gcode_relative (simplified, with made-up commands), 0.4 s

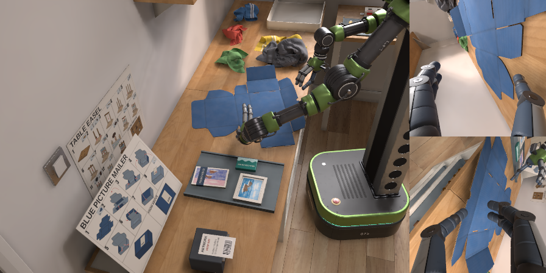R 329 -120 85, 61 46 -64, 54 36 76, 35, tips 0 -27 146, 12 26 146, -12 25 146. L 634 112 90, 8 -95 -31, 32 32 -89, 126, tips 0 75 145, 12 -74 147, -12 -74 146. Base. Camera 714 1349 1221, 5 -72 -70, -100 2 -10

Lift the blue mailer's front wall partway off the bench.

T1 G91 G1 X16.7 Y-1.9 Z-37.2 A5.6 B6.6 C-13.3 S35.4
